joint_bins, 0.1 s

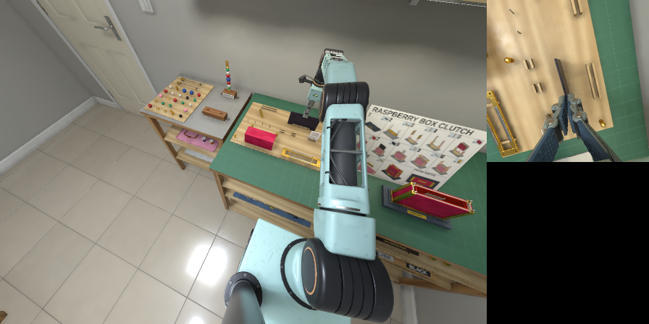R joints -14 71 -13 36 13 71 95, 730 126 115, 5 1 -100, 100 1 5, 2. Torso joints 399. Base. Camera -18 163 720, 48 21 -85, 40 -91 0

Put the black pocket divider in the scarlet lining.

128 126 128 128 128 129 128 0 128 128 128 128
